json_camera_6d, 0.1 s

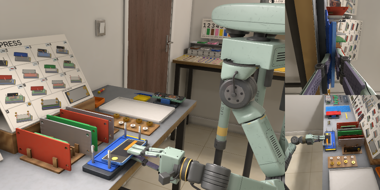R -22 179 828, -89 -18 41, 5 -95 -31, 13. Base. Camera 1306, 3 -95 -31
{"arm": {"position": [-0.022, 0.179, 0.828], "rotation": [-0.451, 0.257, -0.855, 0.052, -0.949, -0.312], "gripper": 0.013}, "base": [0.000, 0.000, 0.000]}

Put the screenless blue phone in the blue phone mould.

{"arm": {"position": [-0.019, 0.181, 0.828], "rotation": [-0.451, 0.260, -0.854, 0.047, -0.949, -0.313], "gripper": 0.022}, "base": [0.000, 0.000, 0.000]}
